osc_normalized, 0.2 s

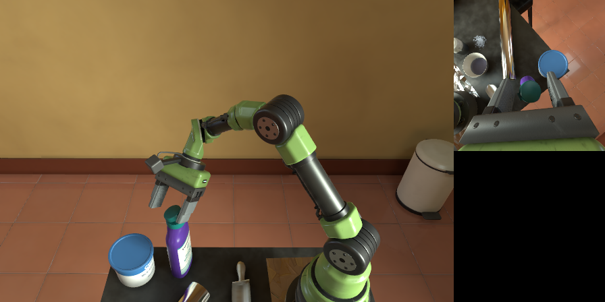R 339 -120 228, 38 54 -75, 86 -51 7, 60. Camera 218 352 799, 0 -76 -65, -100 0 0

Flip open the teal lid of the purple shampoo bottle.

[-0.003, -0.003, 0.023, -0.098, -0.177, 0.100, -0.29]
